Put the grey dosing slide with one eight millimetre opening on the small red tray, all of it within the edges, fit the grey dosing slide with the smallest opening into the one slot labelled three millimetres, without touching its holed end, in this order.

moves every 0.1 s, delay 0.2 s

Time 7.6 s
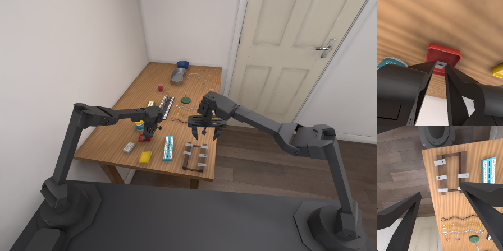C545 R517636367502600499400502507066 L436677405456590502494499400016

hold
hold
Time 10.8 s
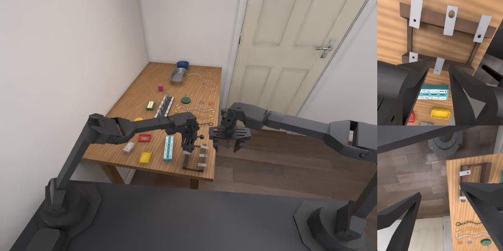C545 R537637352502600499400502507066 L500668375502600501475501403027

L500513499
L501508499
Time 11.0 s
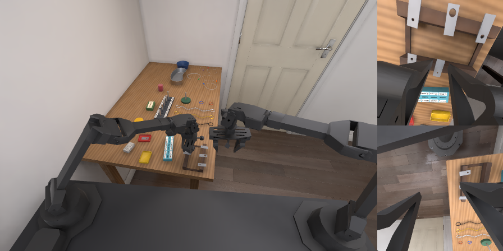C545 R537637352502600499400502507066 L500671374502600501475501403027

hold
L502500500
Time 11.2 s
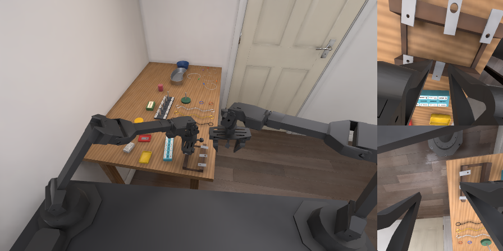C545 R537637352502600499400502507066 L499673374501600500475501403027

hold
hold
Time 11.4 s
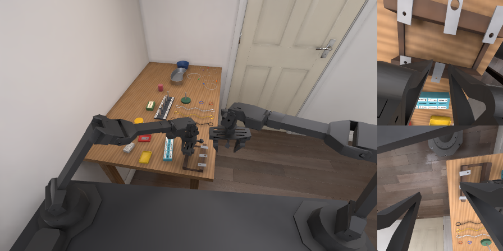C545 R537637352502600499400502507066 L499674374501600500475500403027

hold
hold
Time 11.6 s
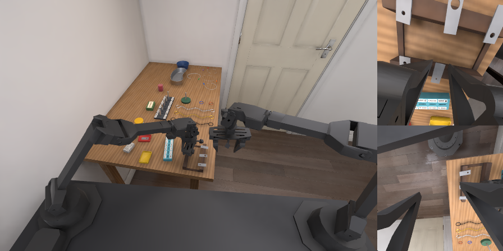C545 R537637351502600499400502507066 L499674374501600500475500403027

hold
L502496500501500499497
hold
L502496500501500499497
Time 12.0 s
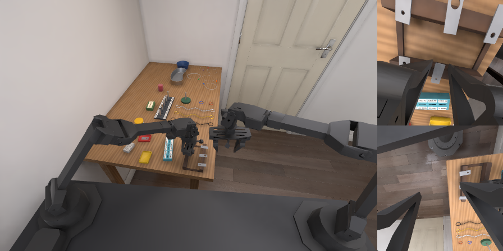C545 R537637351502600499400502507066 L499674374501600500475500403024

hold
L502496500501500499497
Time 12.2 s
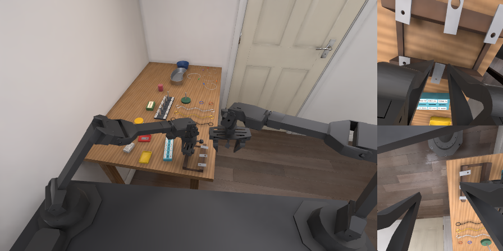C545 R537637351502600499400502507066 L499674374501600500475500403021

hold
L502495500501500499497
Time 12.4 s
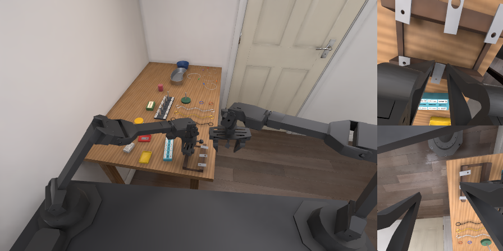C545 R537637351502600499400502507066 L499674374501600500475500403018

hold
L503495500501501499497
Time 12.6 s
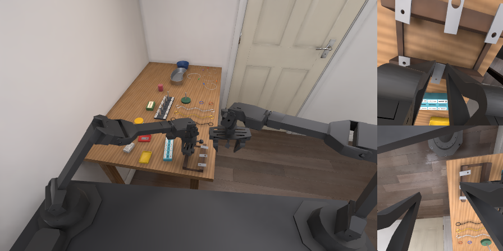C545 R537637351502600499400502507066 L499674374501600500475501403016

hold
hold
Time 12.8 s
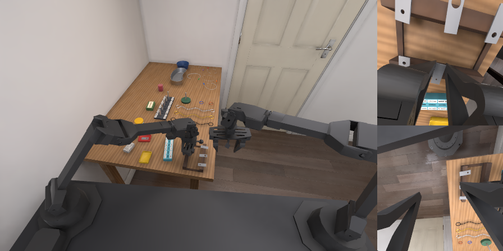C545 R537637351502600499400502507066 L499675374501600501475501403015

hold
L506475501502501496500
L508458503503506495500
L505453503503522495500
L503452504504541495500
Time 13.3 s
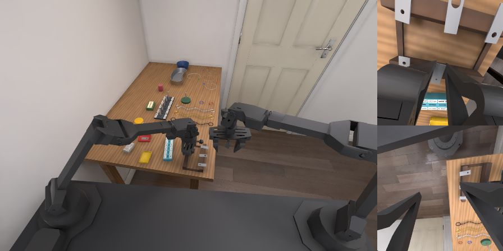C545 R537637351502600499400502507066 L499674374500600500473500404015

L501456506505556494500
L500464507505562495500
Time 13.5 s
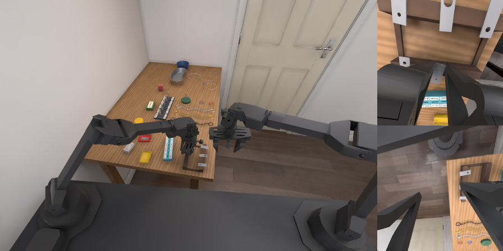C545 R537637351502600499400502507066 L499670374501600500449501414015

L498470507505564496500
L499472507505565496500
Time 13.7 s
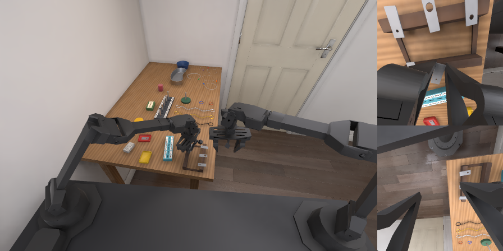C545 R537637351502600499400502507066 L498668374501600500428501431015

L499472506505564496500
L499472506505564496500
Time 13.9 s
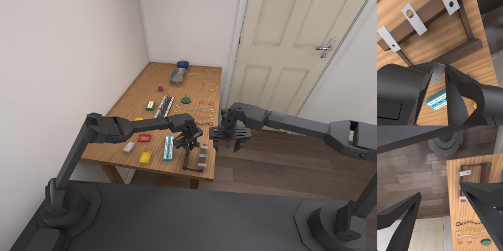C545 R537637351502600499400502507066 L497668375501600500408501462015

L499473506505564496500
L499474506505565496500
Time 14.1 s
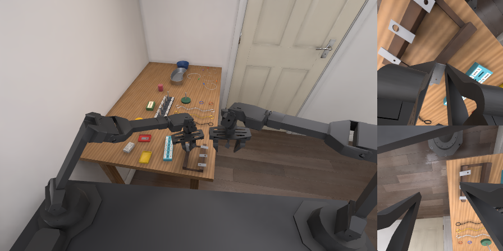C545 R537637351502600499400502507066 L496668375501600500400501497015

L498475506505565496500
L498475506505565496500
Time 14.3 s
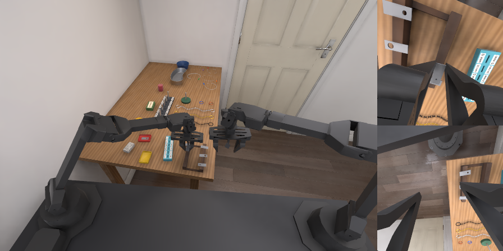C545 R537637351502600499400502507066 L496667375501600500406501534015

L498476506505565496500
L498477506505564496500
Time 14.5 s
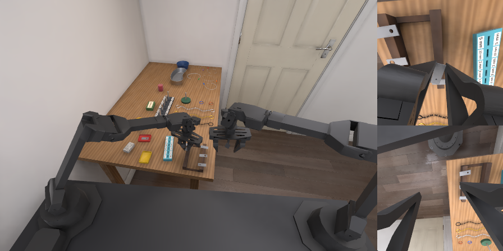C545 R537637351502600499400502507066 L495667375501600500424501566015

L498478506505564496500
L497482506505562496500
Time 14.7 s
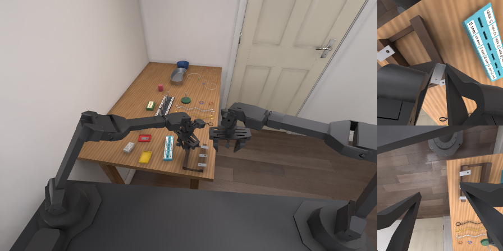C545 R537637351502600499400502507066 L494668375501600500453501588015

L496496505503550497500
L495509504502535498500
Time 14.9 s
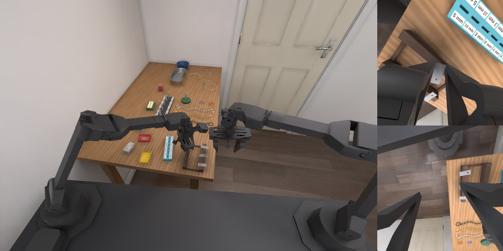C545 R537637351502600499400502507066 L493668376501600500488500599015

L496509503501519499500
L498506503
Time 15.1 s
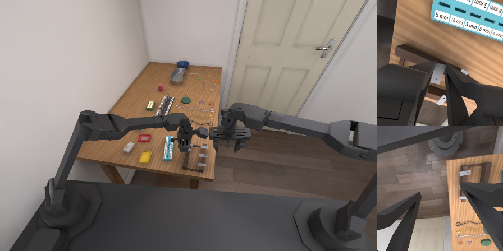C545 R537637351502600499400502507066 L491670376502600500515500599015

hold
hold
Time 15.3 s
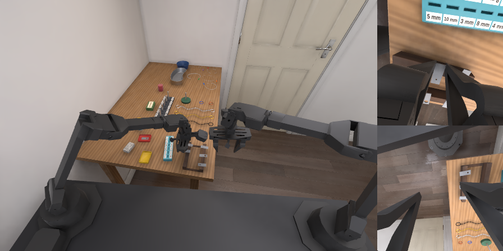C545 R537637351502600499400502507066 L491672376502600500519500598015

hold
hold
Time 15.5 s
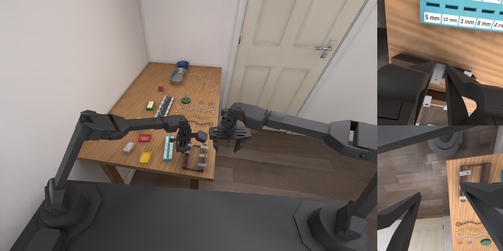C545 R537637351502600499400502507066 L491672376501600500519500598015

L505498502501500498500
L508499501
L507502500
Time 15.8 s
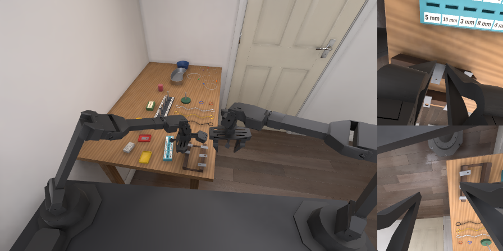C545 R537637351502600499400502507066 L491672376501600500519500598015

L506503499
L505501499
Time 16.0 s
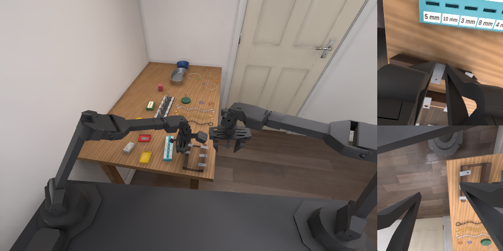C545 R537637351502600499400502507066 L491674376501600500519500598015

L503500499500500499513
L502499499
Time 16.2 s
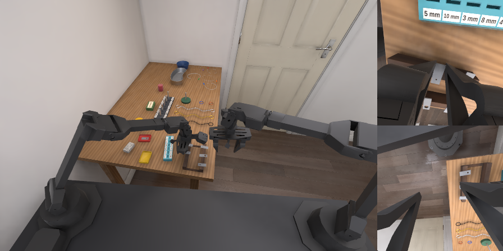C545 R537637351502600499400502507066 L492674376502600500519499598015

hold
hold
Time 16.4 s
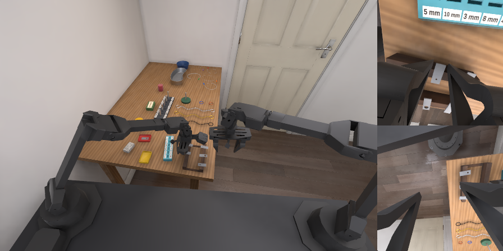C545 R537637351502600499400502507066 L492675376502600500519500598028

hold
hold
